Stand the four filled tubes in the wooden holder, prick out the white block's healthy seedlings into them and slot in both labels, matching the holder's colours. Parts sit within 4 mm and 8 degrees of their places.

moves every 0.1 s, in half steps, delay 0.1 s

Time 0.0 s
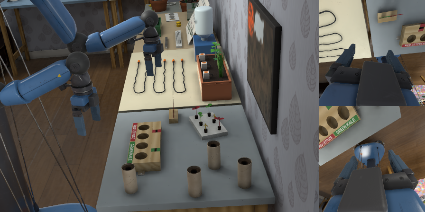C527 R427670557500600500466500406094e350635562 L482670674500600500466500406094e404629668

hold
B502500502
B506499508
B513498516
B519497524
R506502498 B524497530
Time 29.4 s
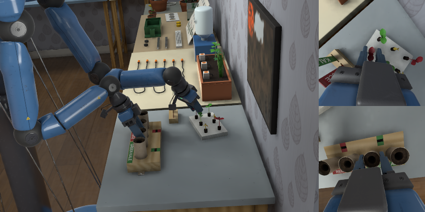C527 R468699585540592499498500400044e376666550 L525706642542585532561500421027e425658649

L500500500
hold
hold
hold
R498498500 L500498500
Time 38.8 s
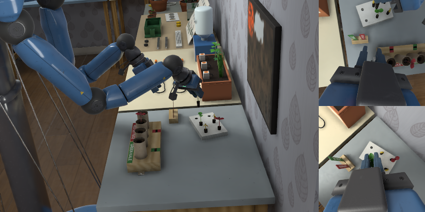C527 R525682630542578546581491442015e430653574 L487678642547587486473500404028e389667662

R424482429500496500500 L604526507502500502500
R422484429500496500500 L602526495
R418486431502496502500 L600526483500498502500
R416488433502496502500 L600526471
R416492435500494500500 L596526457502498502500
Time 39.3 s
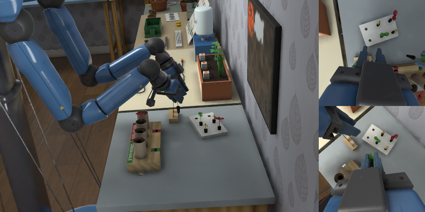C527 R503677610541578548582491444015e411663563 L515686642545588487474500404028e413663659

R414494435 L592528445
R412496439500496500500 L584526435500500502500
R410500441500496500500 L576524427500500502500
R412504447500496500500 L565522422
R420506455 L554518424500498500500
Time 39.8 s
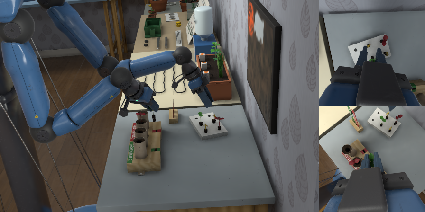C527 R479676593540577549584491447015e388667555 L539693626543590488474500403028e435653652

R442510466500498502500 L536512440
R466514482 L520508460500500500500
R486510494 L508504480
L502500492
hold
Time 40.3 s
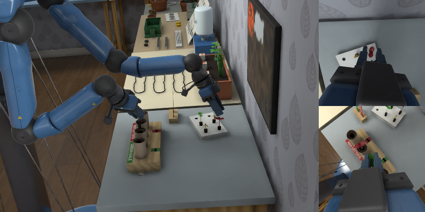C527 R468678587539578550585491448015e373666554 L546696614543590489475500403028e445644644

R500500500
L498500498
R500508498500498500500 L498508498500504500500
R500518498500498502500 L498518498500508500500
R500526500 L498526500500506500500
R500530502 L500532500
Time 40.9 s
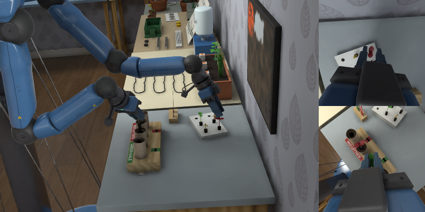C527 R468680587538578550586492449015e373666554 L546698614542590488472500404028e445644644

R500528500 L500532500
R498526500 L498526500
R498518500 L498518500
R500510500 L500510500
L500504500
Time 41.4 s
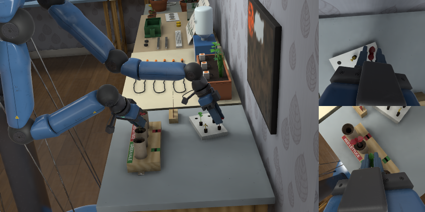C527 R468687587537578550586492449015e370666554 L546706614542590487471500404028e445644644

hold
hold
R500500500500500500510 L500498500500502500485
hold
hold
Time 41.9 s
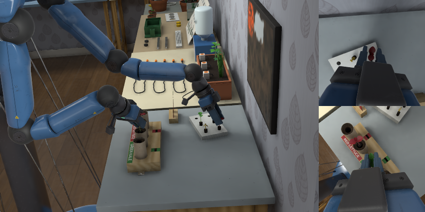C527 R468688587537578550586492449015e370666554 L546706614542590487471500404028e445644645

hold
hold
hold
L500498498
L500486498
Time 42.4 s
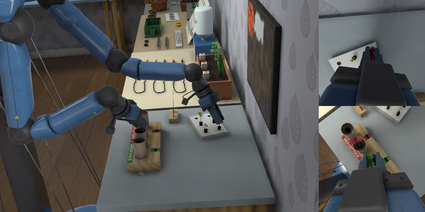C527 R468688587537578550586492449025e370666554 L546706614542590487470500404015e445644645

R498496500 L498470500
R498486500 L494450502
R498472502 L488434504
R498458502 L470430510500504500500
R502452504498500500503 L446436516500506500500
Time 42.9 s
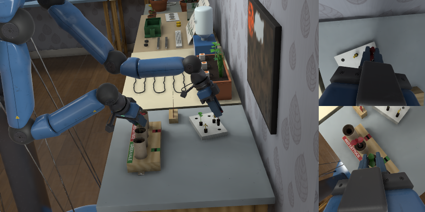C527 R468685587537578550586492449025e371666554 L545696614542590487470500404015e443645645

R520460510498496502500 L424446521500508500500
R540476518498492502500 L410456521500508502500
R564494528496486502500 L404466519500508502500
R580508537494482502500 L400474517500510500500
R586518545492478502500 L398480513500512500500
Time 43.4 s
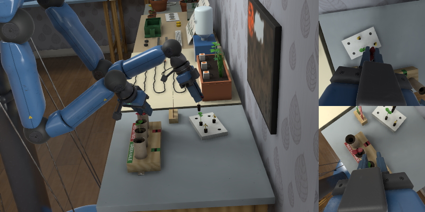C527 R476677591533580551589492454028e386667555 L524681619541590484464500407015e428656650

R584524549492476504500 L396484509500510502500
R582528551492476502500 L394486507500510502500
R580530551490476502500 L394488503500510502500
R576532555490476502500 L394492499500510500500
R574532558490476500500 L396496497500510500500
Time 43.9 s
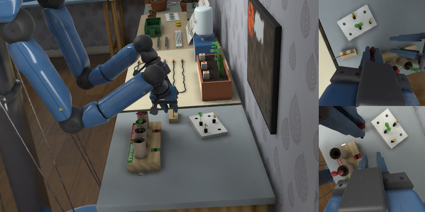C527 R500684605519584550597492476028e415662560 L495677621539590480455500411015e407665655

R572534560490478500500 L400502493500508502500
R572534562492478498500 L410506491500506502500
R566534562492480498500 L436510492500506502500
R558530556494484498500 L464514494
R542524542496488498500 L484510496500502500500
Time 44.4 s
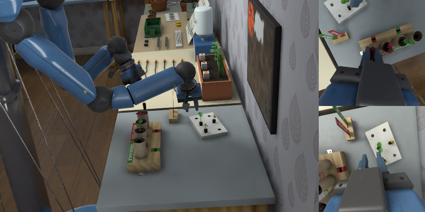C527 R520693621508588546600492498028e439648571 L471677620538590477449500414015e388667662

R524516526496494498500
R510508512
hold
R498500498500500500500
hold
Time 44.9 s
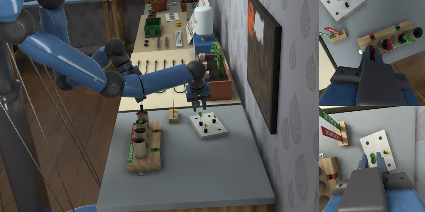C527 R526696628506590544600491504028e447640576 L469678619538590477448500414015e386667663

L500502500
R504508498 L500510500
R504518496 L500518500
R504526498 L500524500
R504530500 L500530500
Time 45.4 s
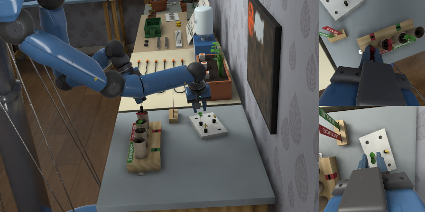C527 R526698627506590544600491504028e447639576 L469680619537590477448500414015e384667664

R504528500 L500530500
R502526500 L500528500
R500520500 L500520500
R500510500 L500510500
L498502500502498500500
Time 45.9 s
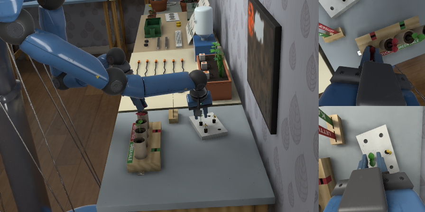C527 R527706627506590544600491504028e449637576 L469688619537590477448500414015e381667665

R500500500
L500500500500500500500
R500500500500498500485 L500500500500500500510
L500500500
hold
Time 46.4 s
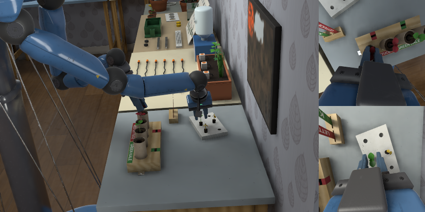C527 R527706628506590544599491505028e450636577 L469688619538590478449500414015e381667665

hold
hold
hold
R500498500 L500498500
R500488500 L500488500
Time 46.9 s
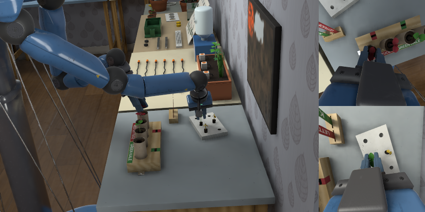C527 R527706628506590544599491505015e450636577 L469688619538590478449500414025e381667665

R500474500 L500476500
R498460498 L500464502
R492450494500502500500 L504458504
R478448480500508500500 L516464518500496500500
R464452462502514500500 L530478536500488502503
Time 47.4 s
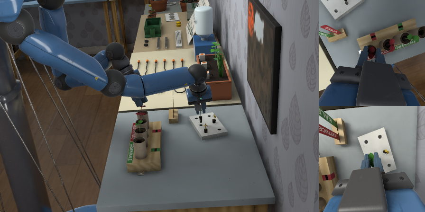C527 R527698627506590544600491504015e447639576 L469681620538590478449500414025e384667664

R448458448502520500500 L544488554500480502500
R438462438500526502500 L556494568500474502500
R434468434500528502500 L561502576502470502500
R432472432500528500500 L563506578502468502500
R432476430500530502500 L565510578502466500500
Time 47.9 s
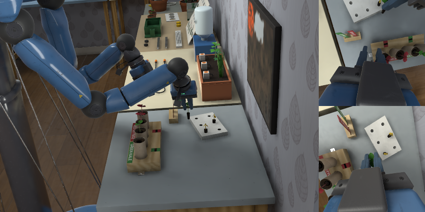C527 R512686613515589542598491484015e429655567 L482678635539591485467499406028e393667661

R432480430500532502500 L563514576502466500500
R432482430500532500500 L556518572502470502500
R430482430500530500500 L548520562502476502500
R430482430500530502500 L532520540502484500500
R430486430500530502500 L518518520500490500500
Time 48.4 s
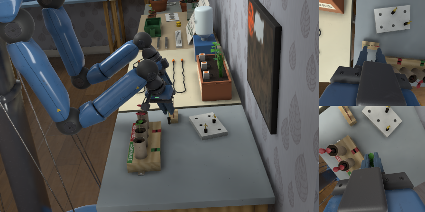C527 R493680594527589536590491457015e408664559 L498682655540592498494500400028e404665661

R430488428498530502500 L506512508
R430490428498528500500
R434494432500524500500 L498500500
R442498440500522502500
R460506458500516502500
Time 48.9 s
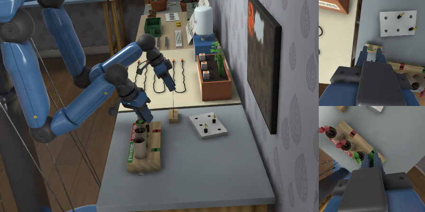C527 R474677575535589528575491435015e386667555 L500685658540592499499500400028e405665662

R478510476500508500500
R490508490
R498504496498502500500
hold
hold
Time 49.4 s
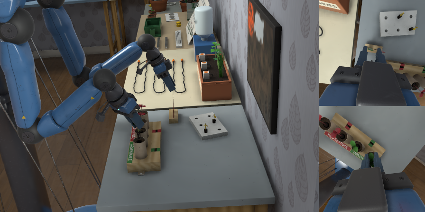C527 R468678568537589525569491429015e378667555 L500685658540592499499500400028e405665662

R498504502 L502502502
R496512502 L504504502502500498500
R496520502 L506510502
R498524500 L504518502500502500500
R500526500 L502524502
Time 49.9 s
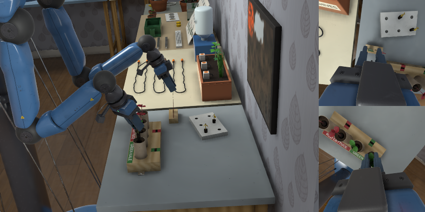C527 R468681569537590524569491429015e376667555 L501686658541591500499501400028e404665661

R500526500 L500528500
R500522500 L500528500
R500516500 L500526500
R500512500 L500518500
R500506500 L500510500
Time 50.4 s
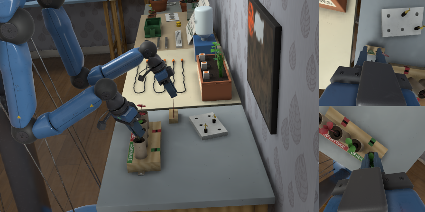C527 R468687569537590524569491429015e372666555 L501694658540591500498500400028e402666662

hold
hold
R500500500500500500510 L500498500500500500490
hold
L500500500
hold
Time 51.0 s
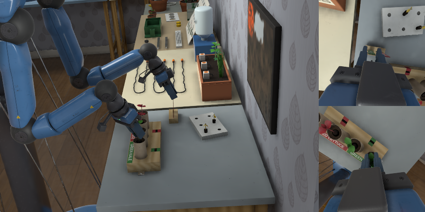C527 R468688569537590524569491429015e372666555 L502695658541591500498500400028e402666662

hold
hold
R500498500500500500540 L500498500
R498488500500500500540 L500488500
R498474502500500500540 L500474500
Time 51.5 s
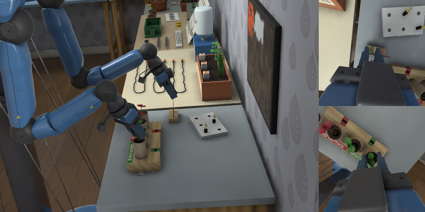C527 R468688569537590524569491429038e372666555 L501695658541591500498500400020e402666662

R498460502500500500540 L500460498
R498454498500500500527 L496452494
R500462480504504500500 L482456476500500498500
R504472456506510498500 L466464456
R508480430510516496500 L454472436
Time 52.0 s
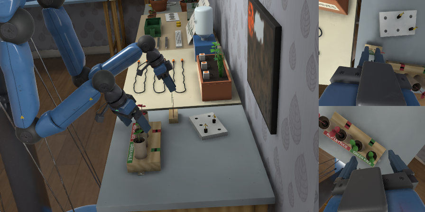C527 R467679567538589525568491428094e376667555 L500685656541591500498500400020e404665661

R509484412514522492500 L449478420500500498500
R509490402514526492500 L451486412
R511494402514526492500 L455492410
R511498406512524490500 L461496406500500498500
R509498416510522490500 L467498404
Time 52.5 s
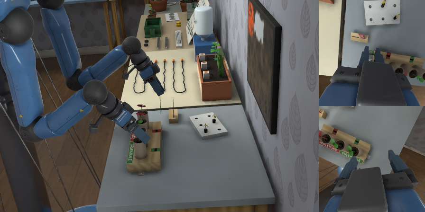C527 R470675544548583527552497415094e380667557 L487680635542591500498501400020e397666659

R508498440508516494500 L471498402
R506500462504508498500 L477500400498500498500
R502500482500504498500 L483502400
L489500400500500498500
L493500400
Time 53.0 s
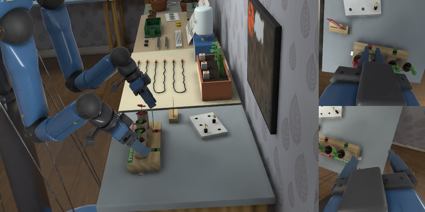C527 R472674529556579526541501409094e383667556 L480680607545590500499501400020e400666652

L499502400498502498500
L505502406498502498500
L509502416
R500500500 L510502438
L508500462
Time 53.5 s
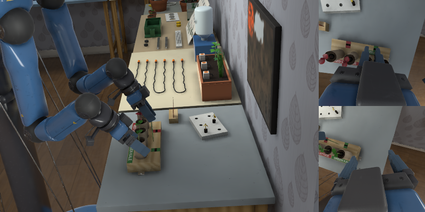C527 R472674529556579525541500409094e383667556 L480680581546589500498501400020e407661637

L504500484
hold
hold
hold
L502506500
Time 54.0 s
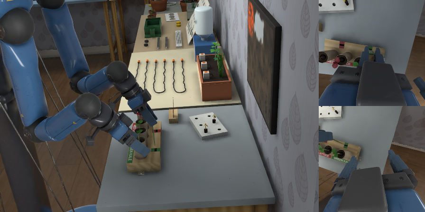C527 R472674529556579525541500409094e383667556 L481680576546589500498501400020e409660634

L502512502
L500520502
L500526500
L500530500
L500530500
